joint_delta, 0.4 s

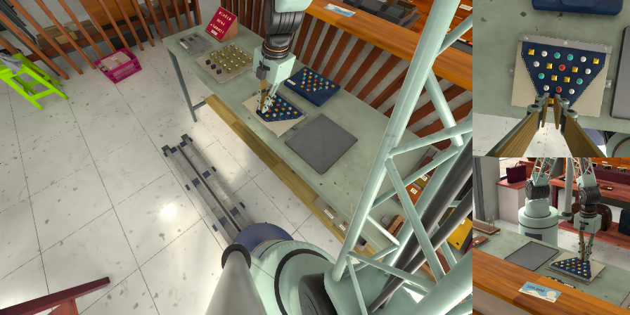R joints -38 31 115 0 35 59, 560 417 913, 0 0 -100, -34 -94 0, 13. Torso joints 48. Camera 33 243 1457, 38 24 -89, 52 -85 0

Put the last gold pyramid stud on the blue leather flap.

R499507502500491501487
